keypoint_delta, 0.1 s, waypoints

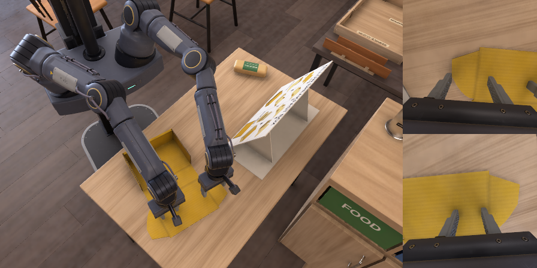R -108 1071 358, 0 100 0, -85 0 -53, 44. L 46 1053 437, -4 100 -2, -85 -5 -53, 70. Base. Camera 1086, 0 85 53, 100 0 0

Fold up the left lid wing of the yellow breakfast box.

R500508501501500499500500500 L506515505498499500498501500 B500500500
